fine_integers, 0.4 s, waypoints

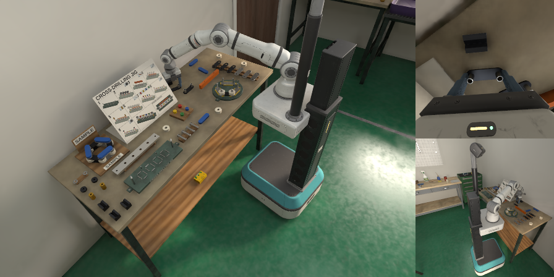R 695 322 20, 0 0 -100, -29 -96 0, 77. Base. Camera -546 1135 1136, 51 -43 -75, -71 -70 -8
69479,32161,1992,31054,-4655,30,7679,0,0,0

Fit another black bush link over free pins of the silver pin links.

68585,31438,8348,31090,-4452,32,6742,-5,1,-2
